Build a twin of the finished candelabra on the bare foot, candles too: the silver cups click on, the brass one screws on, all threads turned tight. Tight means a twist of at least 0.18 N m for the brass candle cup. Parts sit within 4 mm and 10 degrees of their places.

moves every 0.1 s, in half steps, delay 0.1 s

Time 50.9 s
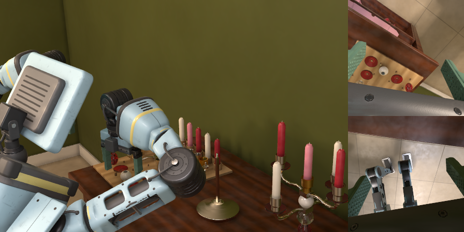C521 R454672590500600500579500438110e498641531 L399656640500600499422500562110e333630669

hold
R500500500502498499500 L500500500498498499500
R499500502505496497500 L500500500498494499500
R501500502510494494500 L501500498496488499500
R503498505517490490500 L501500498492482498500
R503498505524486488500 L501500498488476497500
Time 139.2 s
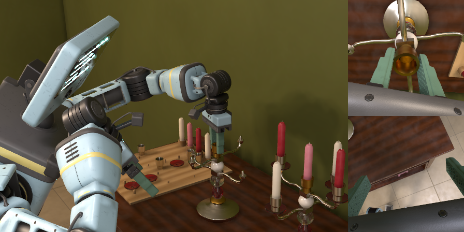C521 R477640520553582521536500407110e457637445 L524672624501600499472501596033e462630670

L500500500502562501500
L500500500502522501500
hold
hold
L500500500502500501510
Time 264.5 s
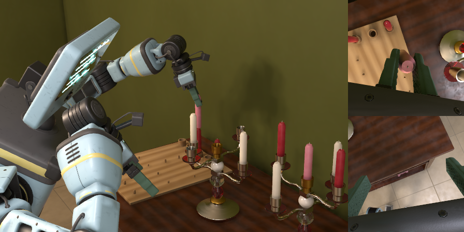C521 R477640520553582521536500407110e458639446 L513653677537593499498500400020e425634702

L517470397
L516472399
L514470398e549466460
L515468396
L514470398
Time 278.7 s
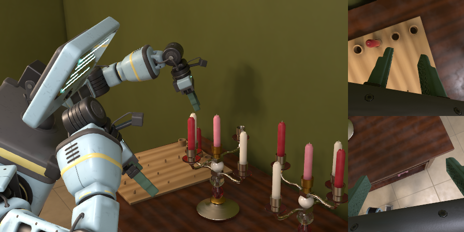C521 R477640520553582521536500407110e457638446 L512667703537593499498500400037e418639706

L504586566e490514506
L504580559e495512503
L502572551e502512501
L502554536
L502530521
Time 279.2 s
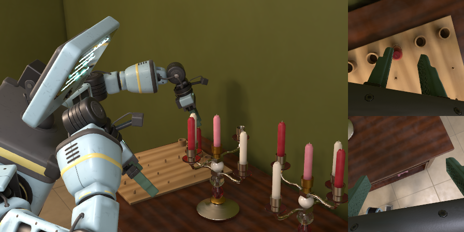C521 R477640520553582521536500407110e457638446 L513690720537593499498500400037e417644706

L501514511
hold
hold
hold
L500510500
L502524501
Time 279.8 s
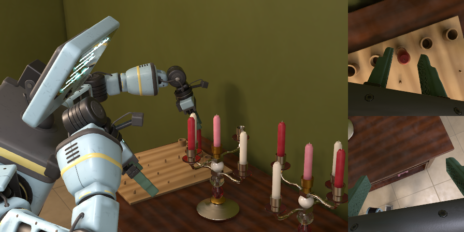C521 R477640520553582521536500407110e457638446 L514692722538593499498500400037e417644706

L502540501
L500548500
L500540500
L500524500
L500510500
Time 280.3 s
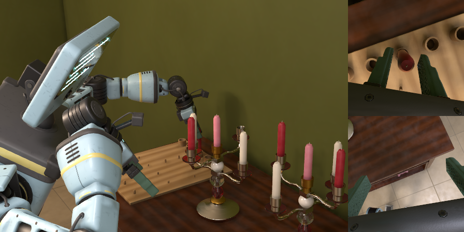C521 R477640520553582521536500407110e457638446 L514702722537593499498500400037e417646706

hold
hold
L500500500500500500475
hold
hold
hold
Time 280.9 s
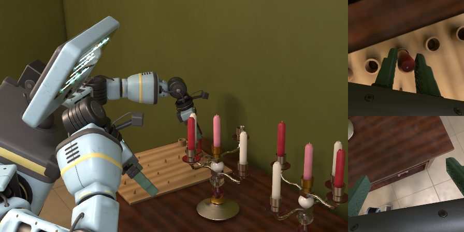C521 R477640520553582521536500407110e457638446 L514703722538593499498500400020e417647706

hold
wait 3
L500488500
L501470498
L502442492
L507424483
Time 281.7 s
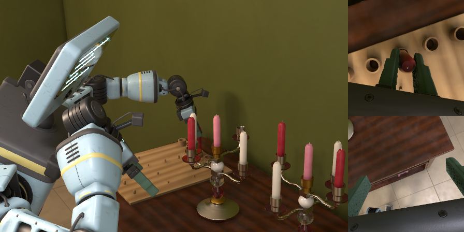C521 R477640520553582521536500407110e457638446 L514700722538593499498500400020e417646706

L516420457
L525426432
Re502500501 L529430421e528474489
L530434417
L530434417
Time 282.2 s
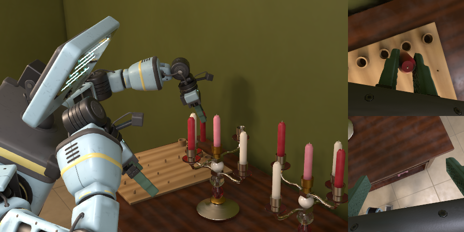C521 R477640520553582521536500407110e457638446 L519679708538593499498500400020e421641705

L532436417
L532436417
L530436417
L530436417
L530434415e548458462
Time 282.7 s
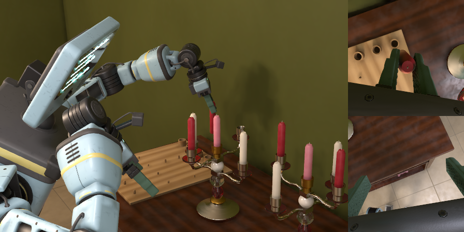C521 R477640520553582521536500407110e457638446 L527661685537593499498500400020e433634699

L530436415
L530436417
L530436417
L530436417
L529444421
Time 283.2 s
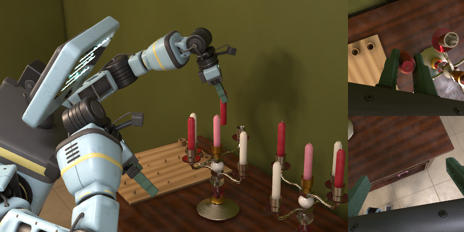C521 R477640520553582521536500407110e457638446 L535643662537593499498500400020e447623686

L526456430
L518482451
L510506472501500498500
L505512489
hold
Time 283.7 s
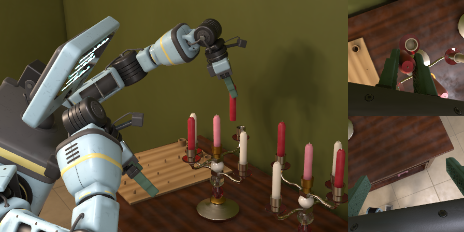C521 R477640520553582521536500407110e457638446 L540635646537593499498500400020e455617674

hold
hold
L510502493
L521504485
L526510482
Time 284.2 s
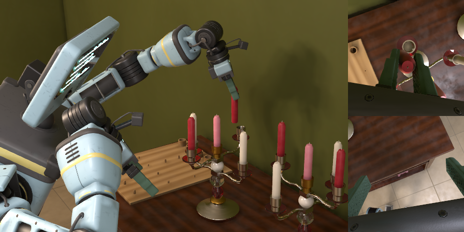C521 R477640521553582521536500407110e457638446 L542636644538593499498500400020e456618673

L525516484
L515520490
L505520495
L500520500
L499522502
